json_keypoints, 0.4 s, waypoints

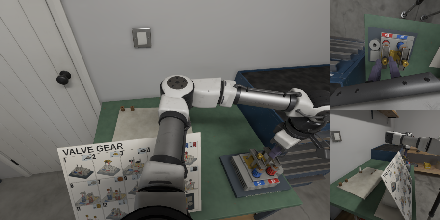R 489 -438 159, 0 0 -100, -34 94 0, 22. Base. Camera 251 -11 657, 71 -10 -70, -13 -99 0
{"arm": {"points": [488.3, -437.8, 278.9, 495.7, -457.6, 159.0, 481.3, -418.1, 158.9]}, "base": [0.0, 0.0, 0.000]}

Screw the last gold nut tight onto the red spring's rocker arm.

{"arm": {"points": [488.3, -438.0, 278.1, 508.5, -444.7, 158.2, 468.7, -431.1, 158.1]}, "base": [-0.1, -0.1, 0.000]}
